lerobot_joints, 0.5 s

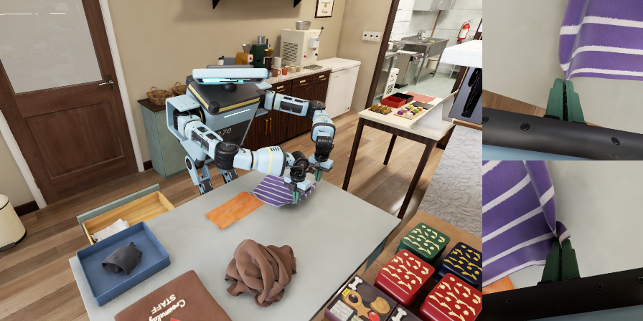R joints 105 5 -91 62 80 -82 -36, 590 -11 859, 6 1 -100, 100 6 6, 2. L joints 107 36 -94 87 84 -83 -29, 553 209 863, -1 3 -100, -99 -16 0, 3. Torso joints 426. Base. Camera 1145 -833 1649, -65 56 -51, 66 76 0
{"right_j1.pos": 104.9, "right_j2.pos": 5.3, "right_j3.pos": -90.8, "right_j4.pos": 61.8, "right_j5.pos": 80.0, "right_j6.pos": -81.5, "right_j7.pos": -36.4, "right_grip.pos": 2, "left_j1.pos": 107.1, "left_j2.pos": 35.9, "left_j3.pos": -94.0, "left_j4.pos": 86.8, "left_j5.pos": 83.7, "left_j6.pos": -82.8, "left_j7.pos": -29.2, "left_grip.pos": 2, "t1.pos": 425.7, "forward.pos": 0.0, "left.pos": 0.0, "turn_left.pos": 0.0}

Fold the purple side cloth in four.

{"right_j1.pos": 109.9, "right_j2.pos": 14.7, "right_j3.pos": -91.3, "right_j4.pos": 85.7, "right_j5.pos": 79.1, "right_j6.pos": -83.6, "right_j7.pos": -24.2, "right_grip.pos": 0, "left_j1.pos": 111.6, "left_j2.pos": 40.2, "left_j3.pos": -92.0, "left_j4.pos": 102.7, "left_j5.pos": 85.3, "left_j6.pos": -89.9, "left_j7.pos": -16.9, "left_grip.pos": 1, "t1.pos": 425.0, "forward.pos": 0.0, "left.pos": 0.0, "turn_left.pos": 0.0}
